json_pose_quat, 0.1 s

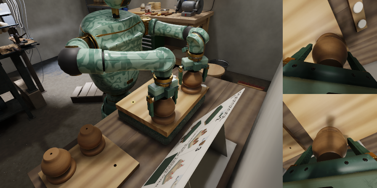R 557 -198 128, 0 1 -100, 26 96 1, 110. L 555 58 127, 0 0 -100, 67 75 0, 110. Base. Camera 847 -623 568, -56 59 -58, 75 65 -7
{"right": {"position": [0.557, -0.198, 0.128], "rotation": [0.001, 0.133, 0.991, 0.004], "gripper": 0.110}, "left": {"position": [0.555, 0.058, 0.127], "rotation": [0.002, -0.357, -0.934, 0.001], "gripper": 0.110}, "base": [0.000, 0.000, 0.000]}

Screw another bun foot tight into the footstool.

{"right": {"position": [0.556, -0.198, 0.129], "rotation": [0.001, 0.098, 0.995, 0.004]}, "left": {"rotation": [0.003, -0.327, -0.945, 0.001]}}
